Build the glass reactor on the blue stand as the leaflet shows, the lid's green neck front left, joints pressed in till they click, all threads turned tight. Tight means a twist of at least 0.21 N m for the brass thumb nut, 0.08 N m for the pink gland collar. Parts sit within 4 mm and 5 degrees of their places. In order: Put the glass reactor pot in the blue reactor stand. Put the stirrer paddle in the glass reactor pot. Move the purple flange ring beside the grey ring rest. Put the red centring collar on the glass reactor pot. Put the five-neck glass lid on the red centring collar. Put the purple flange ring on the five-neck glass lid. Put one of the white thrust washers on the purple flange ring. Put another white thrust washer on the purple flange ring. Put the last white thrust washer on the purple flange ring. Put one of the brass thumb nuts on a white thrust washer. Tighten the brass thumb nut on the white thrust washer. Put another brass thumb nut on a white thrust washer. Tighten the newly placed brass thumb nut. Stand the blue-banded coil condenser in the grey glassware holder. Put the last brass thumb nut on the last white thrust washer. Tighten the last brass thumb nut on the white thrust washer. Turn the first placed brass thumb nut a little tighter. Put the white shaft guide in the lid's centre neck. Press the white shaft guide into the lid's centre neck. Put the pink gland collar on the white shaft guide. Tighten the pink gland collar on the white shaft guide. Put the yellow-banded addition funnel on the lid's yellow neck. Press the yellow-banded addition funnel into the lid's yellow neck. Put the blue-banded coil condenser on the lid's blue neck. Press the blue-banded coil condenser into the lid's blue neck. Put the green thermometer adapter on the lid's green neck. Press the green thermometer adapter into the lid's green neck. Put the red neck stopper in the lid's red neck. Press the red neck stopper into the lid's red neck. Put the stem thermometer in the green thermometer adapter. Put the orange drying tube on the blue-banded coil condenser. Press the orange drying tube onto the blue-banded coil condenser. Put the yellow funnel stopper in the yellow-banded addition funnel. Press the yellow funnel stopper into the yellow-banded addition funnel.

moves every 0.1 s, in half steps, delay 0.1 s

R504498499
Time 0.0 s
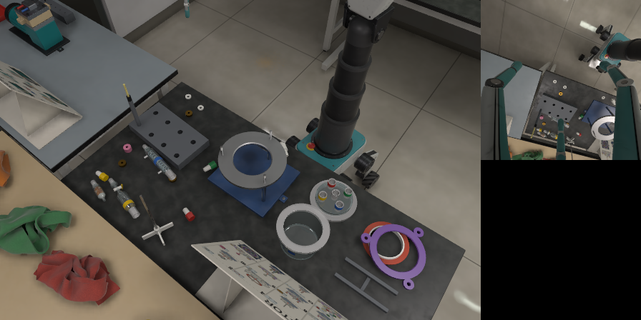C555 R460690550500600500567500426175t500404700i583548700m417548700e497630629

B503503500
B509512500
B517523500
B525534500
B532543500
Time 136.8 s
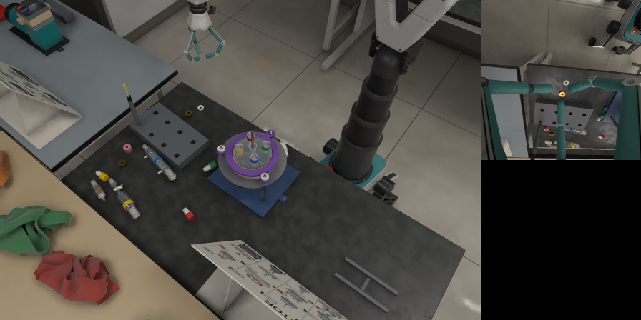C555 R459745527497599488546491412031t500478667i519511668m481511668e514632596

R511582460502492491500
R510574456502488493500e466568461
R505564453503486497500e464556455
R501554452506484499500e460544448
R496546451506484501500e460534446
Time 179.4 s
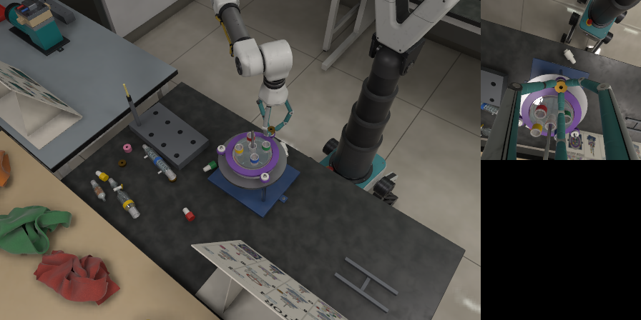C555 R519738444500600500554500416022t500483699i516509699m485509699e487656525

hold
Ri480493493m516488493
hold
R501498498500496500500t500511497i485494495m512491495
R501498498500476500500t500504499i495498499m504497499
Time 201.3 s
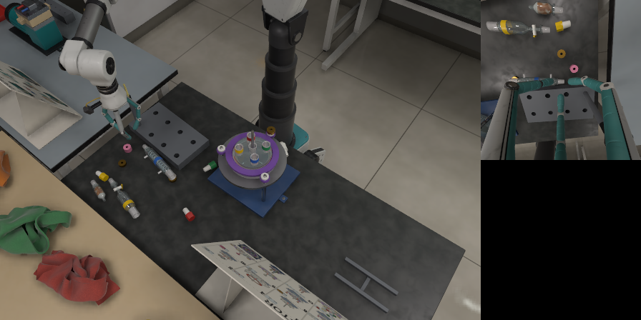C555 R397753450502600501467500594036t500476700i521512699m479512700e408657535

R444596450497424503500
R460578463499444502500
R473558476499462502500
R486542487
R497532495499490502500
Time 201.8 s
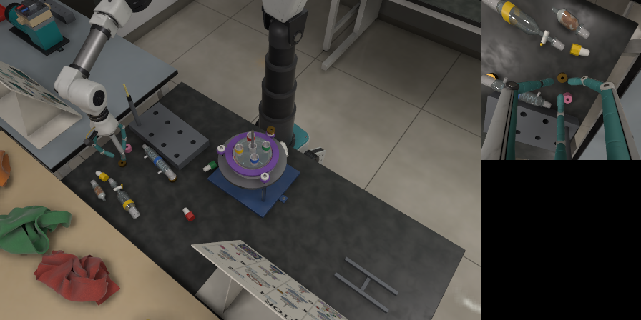C555 R389768442501600501434500575036t500476700i521512699m479512700e417666521

R500520498
hold
R504504499
hold
hold
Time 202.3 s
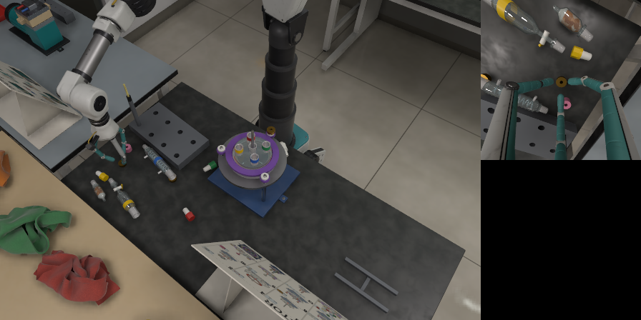C555 R388771442500600500433500574036t500476700i521512699m479512700e418667520

hold
hold
hold
R502496501
R500496502
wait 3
R502506501
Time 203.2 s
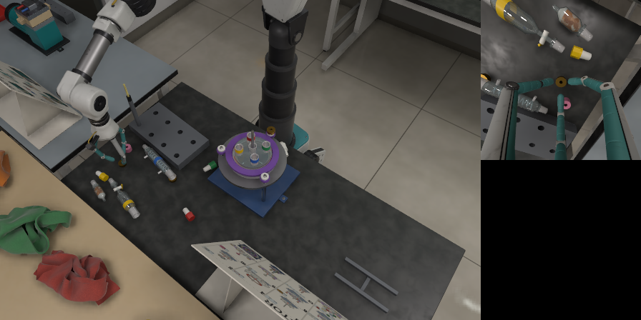C555 R388771442500600500433500574036t500476700i521512699m479512700e418667520

R502516501498500500500
R502528501
R502532501
R502530501
R504526499
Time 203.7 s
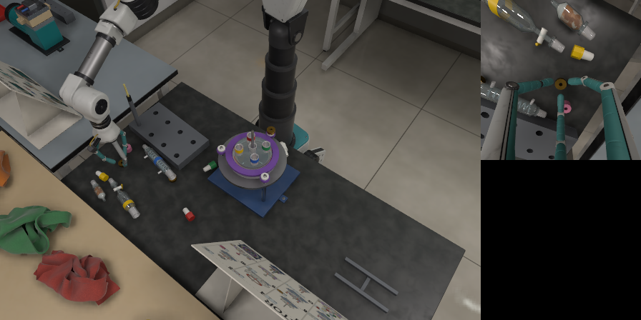C555 R388776442500600500433501574036t500476700i521512699m479512700e420670519

R504516501500500502500
hold
R502500501
hold
hold
Rt500504500i498499500m503498500
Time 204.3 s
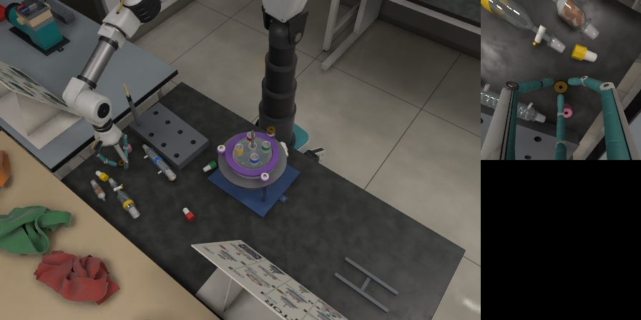C555 R388779442500600500433500574036t500476700i521512699m479512700e421671518

Rt500506500i496498500m505497500
Rt500506500
Rt500506500i496498500m505497500
Rt500502500i496497500m505497500
Ri500499500m501500500
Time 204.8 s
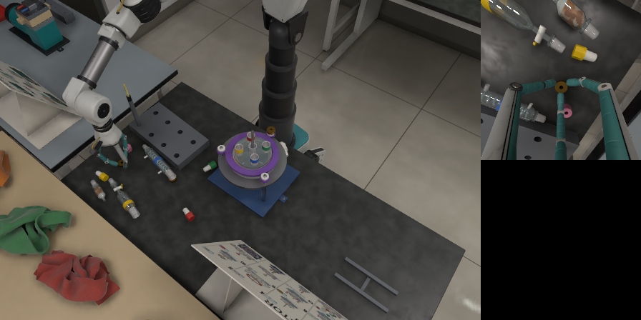C555 R388779442500600500433500574025t500482700i517510700m484509700e421671518

Rt500507498i493496498m508495497
Rt500513496i486492495m515491494
Rt500517494i480489492m520488491
hold
hold
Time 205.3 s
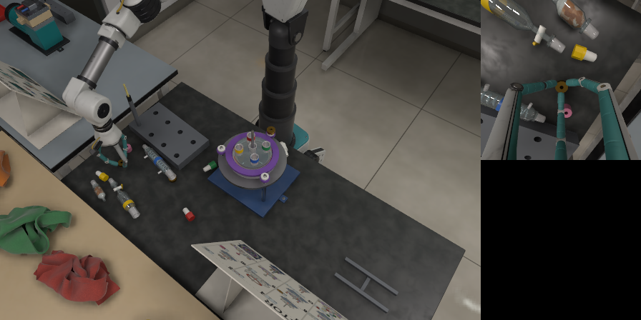C555 R388779442500600500433500574022t500484699i516509699m486509699e421671518

Ri480489492m518487492
hold
hold
R502486501
R502476501
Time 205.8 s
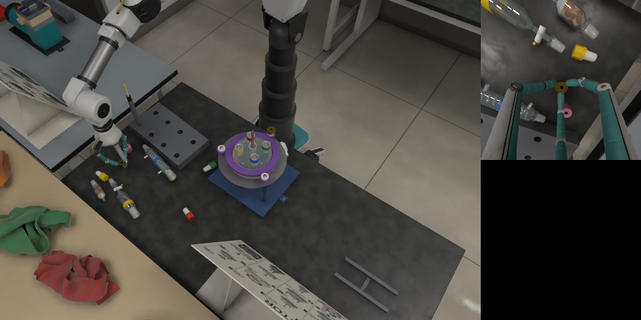C555 R388779442500600500433500574022t500484699i516510699m485509699e421671518

R502466501
R506462501500496500500
R522460497500484500500
R540460494500468500500
R570456491500444500500
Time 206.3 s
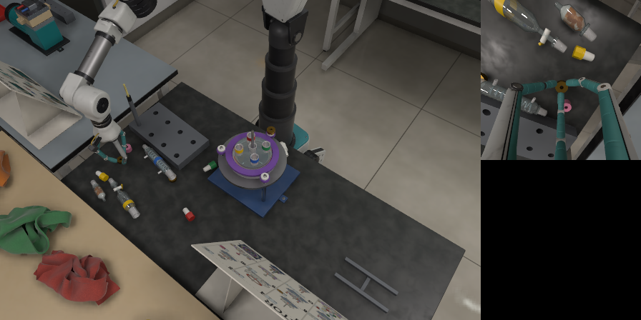C555 R390772442500600500428500570022t500484699i516510699m485509699e418667521

R598450486500422500500
R622440484500400500500
R637434481500386500500
R646432481502378500500
R649430480502376500500
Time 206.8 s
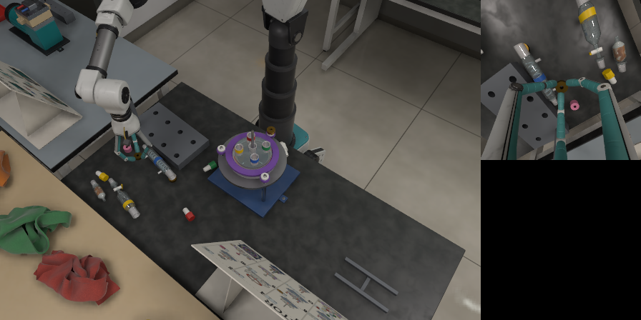C555 R412761438499600499401499511022t500484699i516510699m485509699e414661524

R651430479502374500500
R649430480502374500500
R651430479502374500500e516460455
R651428479502374500500
R651430479502374500500
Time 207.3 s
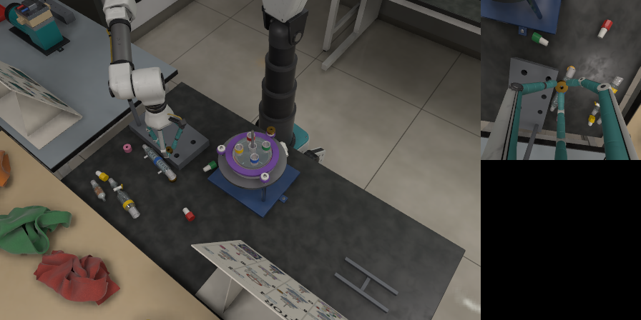C555 R441748434499600499427499432022t500484699i516510699m485509699e416654517

R649430480502374500500
R648432480502376500500
R641434480502380500500
R626442483500396500500
R604454487500414500500
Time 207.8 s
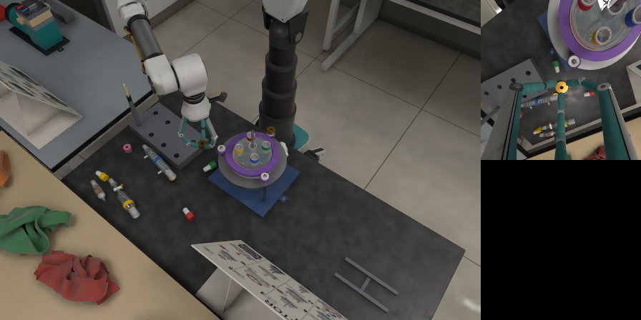C555 R469735430500600500500500400022t500484699i516510699m485509699e424647504

R574472490500438500500
R546488495502460500500
R526504498
R512514499
R506516501
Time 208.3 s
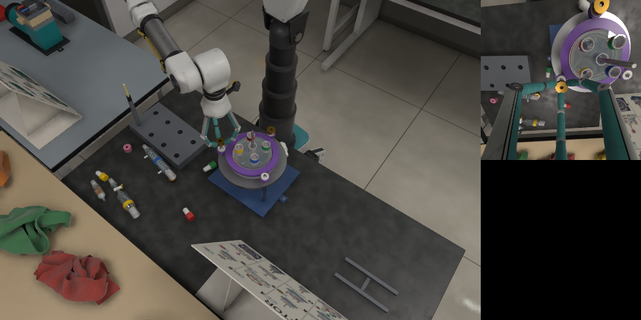C555 R479733429500600500529500404022t500484699i516510699m485509699e428646500

hold
R502504500498500500500
hold
hold
hold
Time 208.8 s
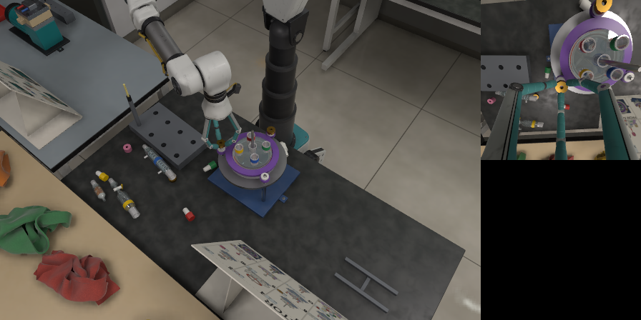C555 R479734429500600500529500404022t500484699i516510699m485509699e428647500

hold
Rt500514495i479490491
hold
R504504501
R503510503i482489492m520489492
R503516503
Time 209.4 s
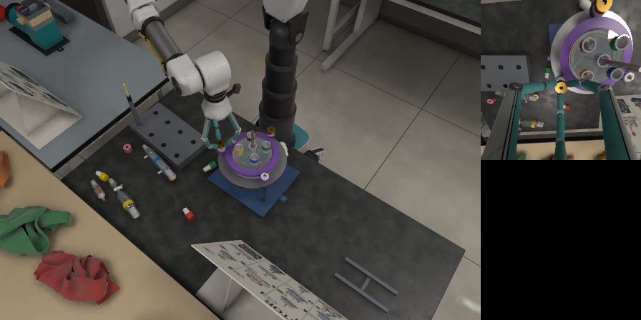C555 R479735429500600500529500404022t500484699i514511698m484508699e428647500

R502516501500504500500
R504510499500522500500
R504506499500548500500
R506500499500586500500
R504500501500618500500
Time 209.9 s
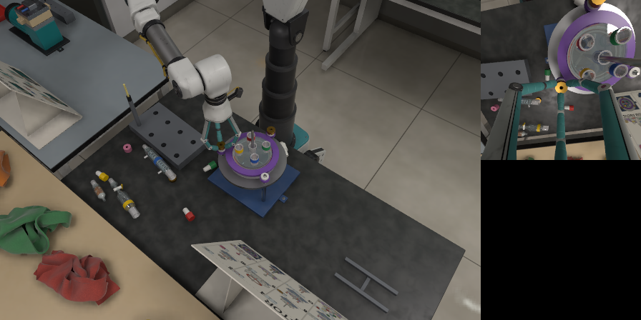C555 R479738429500600500508500400022t500484699i516509698m485509699e428649500

R506498499500638500500
R506498499500648500500
R506498499500652502500
R506498499500652502500
R505498497500654500500
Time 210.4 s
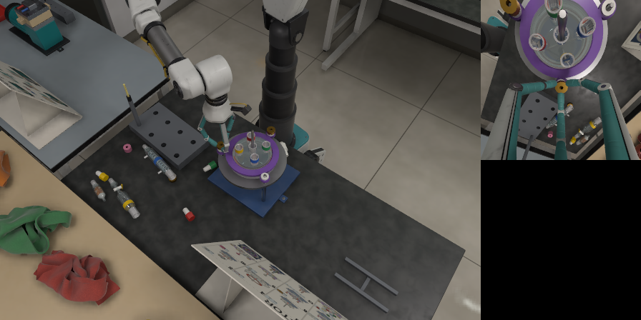C555 R479738429499600500422500437022t500484699i515509698m485509699e429650500

R503498497500654500500
R503498497500654500500
R503498497500654500500
R503498497500654502500
R501498498500654502500
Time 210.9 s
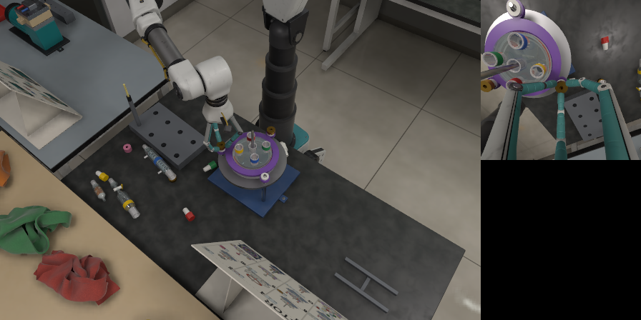C555 R480738429500600501407500536022t500484699i515510698m485509699e429653500

R501498498500652502500
R501498498500652502500
R501498498499652502500
R500498498499654502500
R500498498500654500500
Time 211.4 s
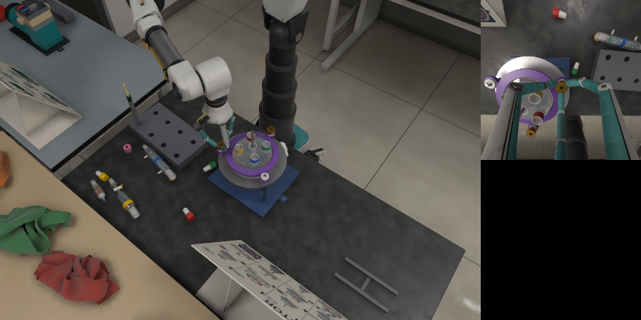C555 R479738428500600501483499599022t500485699i516510699m485510699e429656501

R500498500500654500500
R500498500500654500500
R500498500500654502500t500513497i480489493m520486492
R500498502500654502500
R502498501500654502500
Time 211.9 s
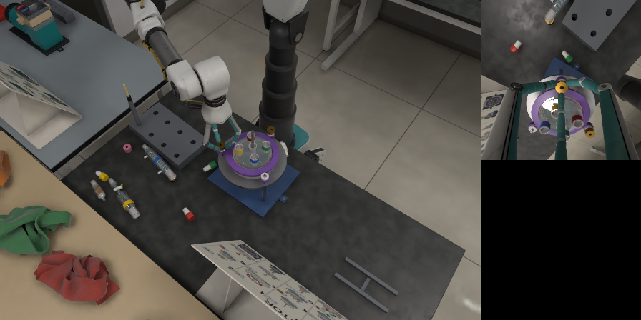C555 R479738428501600500577499564022t500484699i516510699m486510699e429659502

R500498502500654500500
R502498501500652500500e504532509
R503498503500652500500
R503498503500650500500
R502500501500630500500
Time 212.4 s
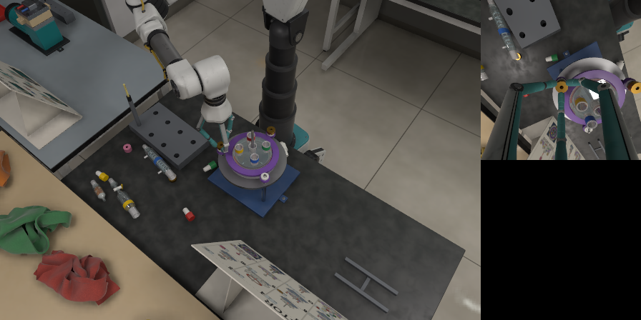C555 R479738429501600499594499467022t500484700i516509699m486509699e430665504

R504498501500604500500t500514495i479491492m518486492
R504498501500568500500
hold
hold
hold
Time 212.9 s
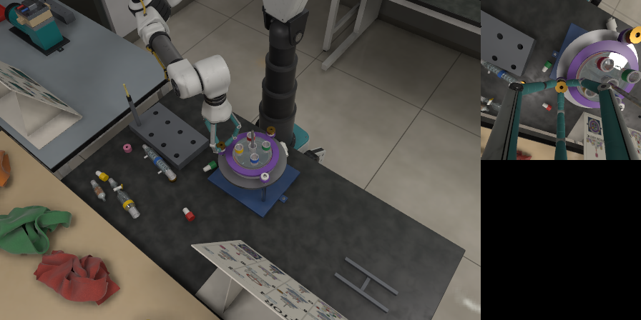C555 R479738429500600499569499427022t500484699i516510699m485508699e431668504

hold
hold
R504498499500476500500t500511497i485492495m515491494
R504498499502450501500t500504499i495497498m505497498
R504494499502412501500t500499500i501500500m500501500
R504492499500384502500t500499500i501500500m499501500
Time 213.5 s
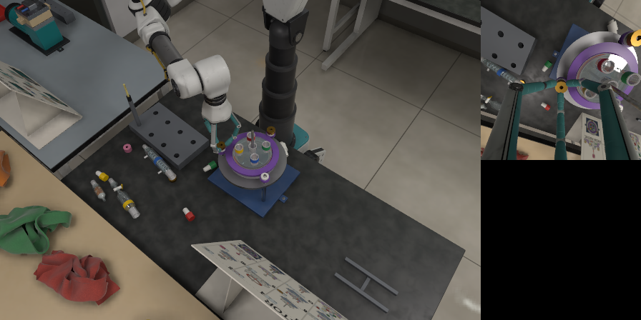C555 R479738429500600500578500438023t500483700i516510699m484509700e431666503

R504488499500362500500t500498500i502501500m499501500
R504488499500354500500t500498500i502501500m499501500
R504490499500350500500t500495500i504502500m497502500
R504494499500348500500m497502500
R502496500500348500500i501500501
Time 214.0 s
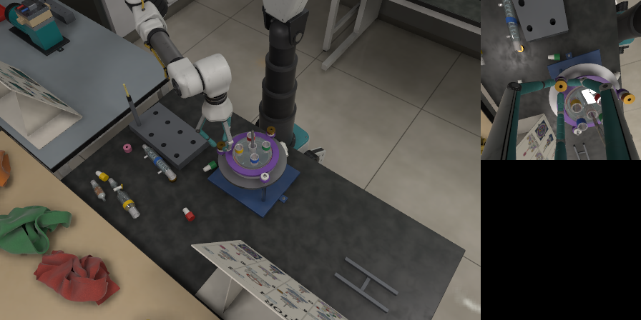C555 R479736429500600500597500526032t500478700i520512699m481511700e429660502

R502498501502348500500
R502498500500348500500i500499501
R504498501500346500500
R502498501500346500500
R502498500500348500500
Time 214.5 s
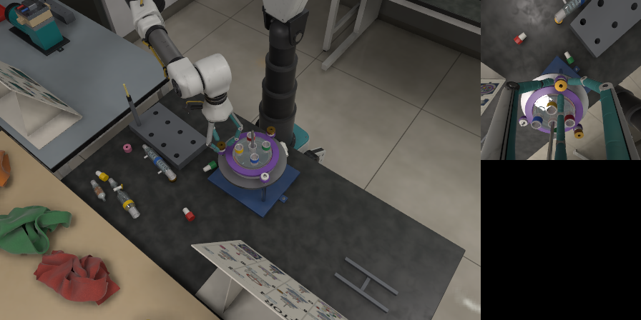C555 R479736429500600500527500596035t500476700i521512700m480511700e429656501

R502498500500348500500
R502498500500348500500
R502498500500348500500
R502498501500348500500
R504498499500348500500
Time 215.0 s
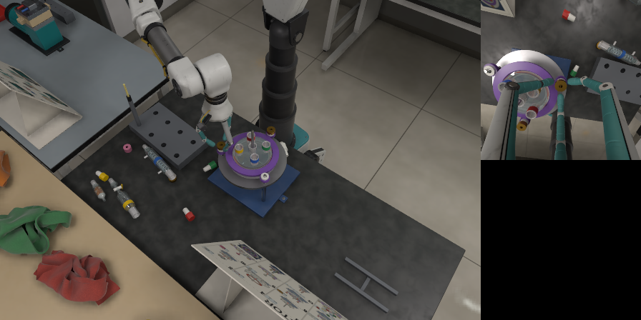C555 R479736429500600500431500572035t500476700i521512700m480511700e428652500

R502498501500346500500
R502498500500346500500
R502498500502348500500
R502500500502348500500
R502500501502348500500
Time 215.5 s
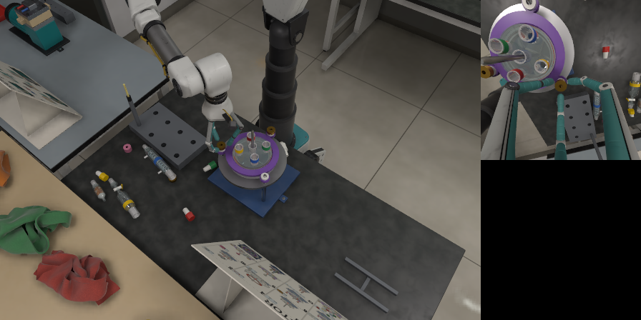C555 R479736429500600500403500477035t500476700i521512700m480511700e428650500

R502498501500348498500
R504498499500348498500
R502500500500348500500
R502502500500350500500
R502506500500370500500
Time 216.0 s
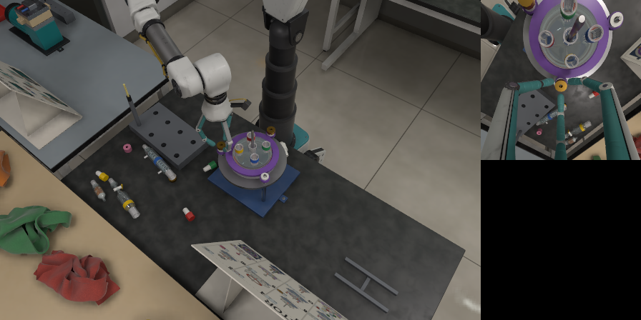C555 R479736429500600500469500405035t500476700i521512700m480511700e428648500

R502508501500396500500
R504506501500434500500
R504502499500464500500
R504500499
hold
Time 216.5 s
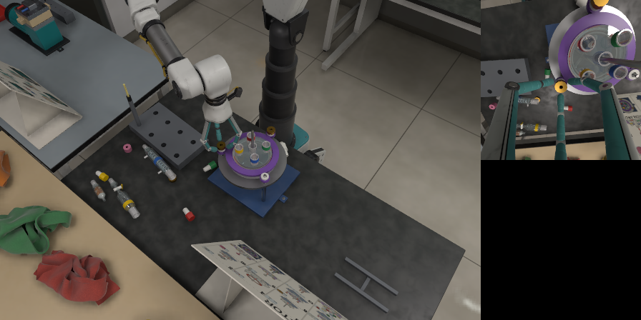C555 R479737429500600500525500403035t500476700i521512700m480511700e428648500

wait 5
R502500500
hold
hold
Rt500506500i494497500m505498500
hold
Rt500506500i494497500m505497500
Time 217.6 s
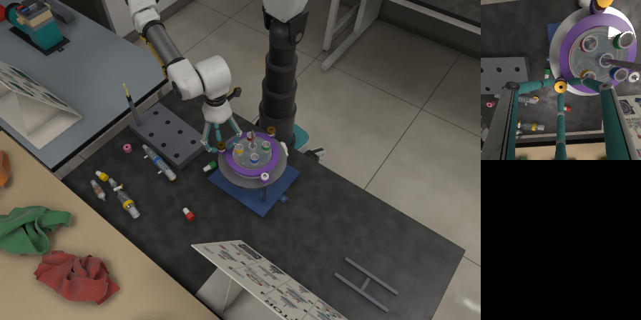C555 R479738429500600500527500404029t500479700i518510700m482511700e428648499

Rt500501499i498499499m505497499
Rt500502500i497498499m501499500
Rt500508497i490494496m508495497
Rt500513496i484491494m513492495
Ri484491494m514492495
R504498499500512500500
R504498499500534500500
R504498499500568500500
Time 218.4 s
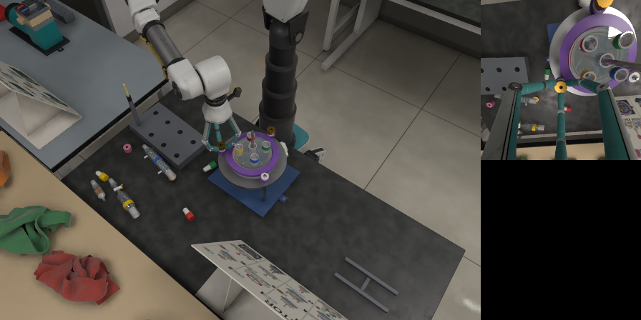C555 R479738429500600500524500403022t500483699i515509700m485509699e428648500

R502498500500604500500
R502498500500630500500
R502498500500644500500
R504498499500650500500
R504498499500652502500
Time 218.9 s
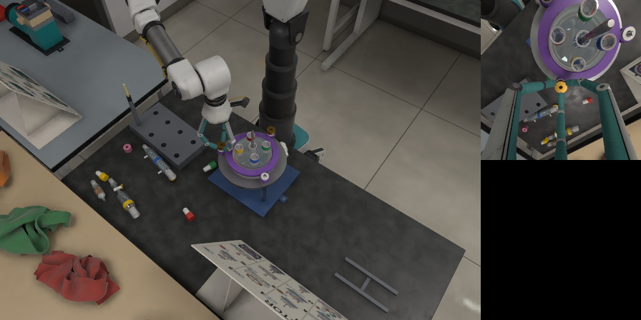C555 R479738429501600500451500413022t500482699i515509700m485509699e428650500

R502498500500652502500
R502498500500652500500
R502498500500652500500t500512496i484491494m514491494e499522506
R502498500500652500500t500511497i485492495m513491495
R502498500500654500500t500513496i483490494m515490494
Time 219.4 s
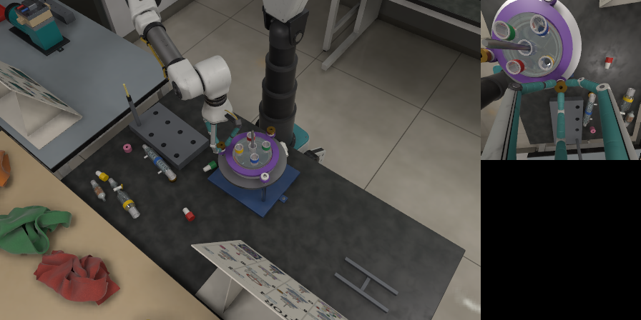C555 R479738429500600500400500497022t500483699i515509700m485509699e428653501

R502498500500654502500t500511497i485491495m514492495
R504498499500654502500t500512496i485491494m515491494
R504498499500652502500
R504498499500652500500t500514495i483490493m517490493
R502498500498652500500t500515495i481488492m519489492
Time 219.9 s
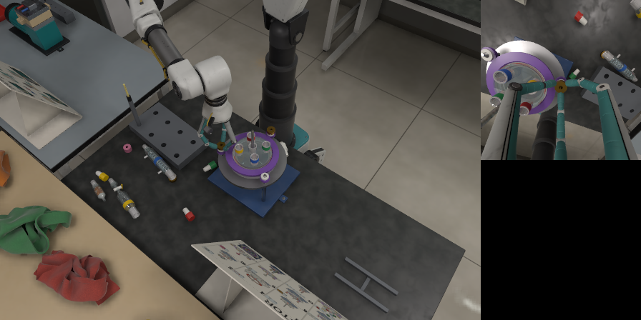C555 R479738429500600500446500584022t500483699i515509700m485509699e429656501

R502498501498654500500t500513496i483489493m517489493
R502498501500654500500t500511497i484490494m515490494
R502498500500654500500t500513496i482490493m516489493
R502498500500652502500t500515495i480489492m518488492
R502498500500652502500t500513496i483490493m517490493
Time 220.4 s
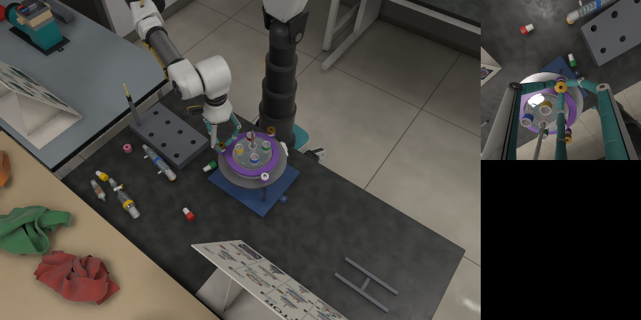C555 R479738429500600500546500589022t500483699i515509700m485509699e429659502

R502498500500652500500t500514495i481488492m519489492
R502498500500654500500t500513496i483489493m517490493
R502498500500654500500t500511497i484491494m514490494
R502498501500654500500t500510497i485492495m513490495
R504498499500652500500t500512497i483490494m515489494
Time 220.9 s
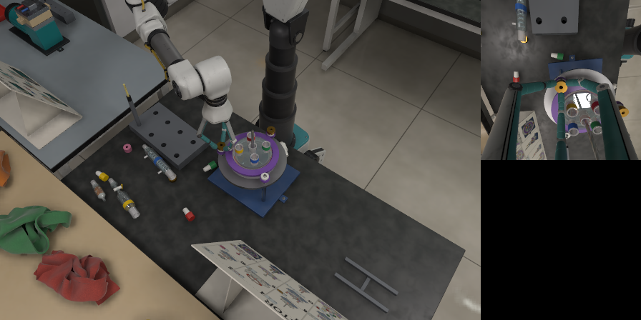C555 R479738429500600500600500506022t500483699i515509700m485509699e430664503

R502498500500640500500t500511497i485491495m513491495
R502498500500618500500
R502498500500586500500
R504498501500550500500
hold
